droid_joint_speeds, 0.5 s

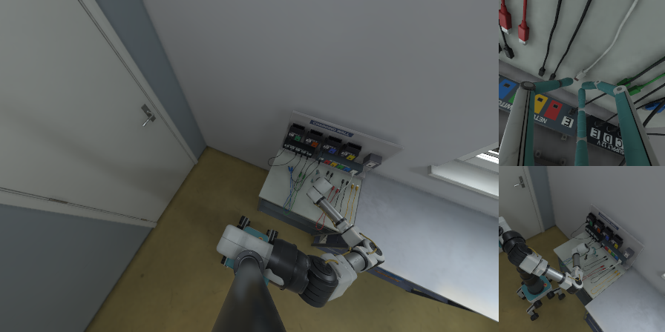R joints 39 48 -72 103 18 -61 -19, 643 -243 807, 58 -4 -82, 6 100 0, 14, tips 0 -27 199, 6 3 199, -6 4 199. Torso joints 440. Base. Camera 36 16 1943, 38 18 -91, 41 -91 -1

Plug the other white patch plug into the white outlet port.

[-0.05, -0.17, 0.03, -0.17, -0.13, -0.14, 0.24, 0.92, 0.000, 0.000, 0.000, 0.000, 0.000, 0.000, 0.000, 0.000, 0.000, 0.000, 0.000, 0.000, 0.000]
